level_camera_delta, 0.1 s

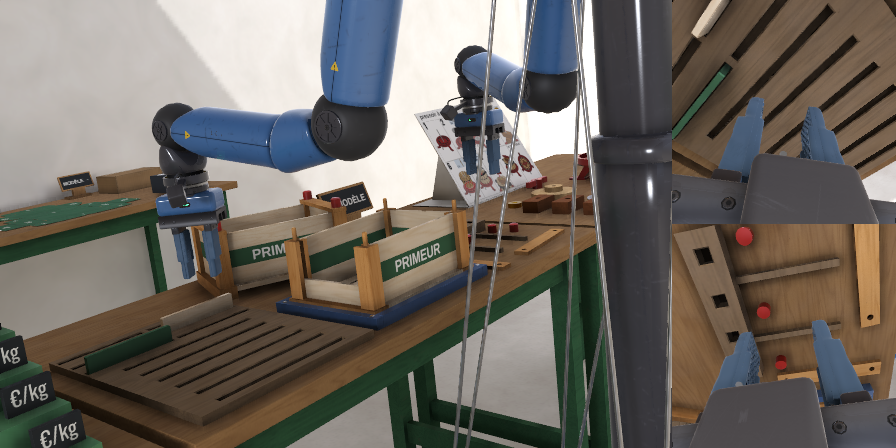R 289 235 1624, 0 100 0, 74 0 -67, 46. L -248 270 1159, 1 100 0, 98 -1 -18, 34. Base. Camera 383, -2 19 98, 99 13 0

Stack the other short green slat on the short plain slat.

R500500500 L448508483500530501500 B500500500
